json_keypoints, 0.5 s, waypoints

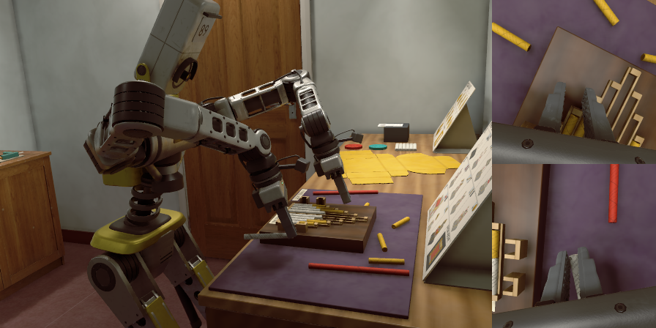R 432 -110 71, 32 12 -94, 36 -93 0, 11. L 497 132 79, 33 9 -94, 27 -96 0, 21. Base. Camera 775 -1024 457, -42 88 -23, 90 42 -6
{"right": {"points": [393.0, -124.5, 183.7, 426.1, -95.1, 71.1, 437.3, -124.5, 71.1]}, "left": {"points": [457.5, 121.3, 192.0, 502.7, 112.1, 79.3, 491.5, 152.0, 79.2]}, "base": [0.0, 0.0, 0.000]}

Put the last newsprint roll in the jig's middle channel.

{"right": {"points": [410.4, -27.3, 206.1, 448.4, -5.6, 93.4, 453.7, -34.6, 93.4]}, "left": {"points": [485.4, 156.4, 192.7, 526.5, 176.9, 79.9, 493.4, 201.9, 80.0]}}
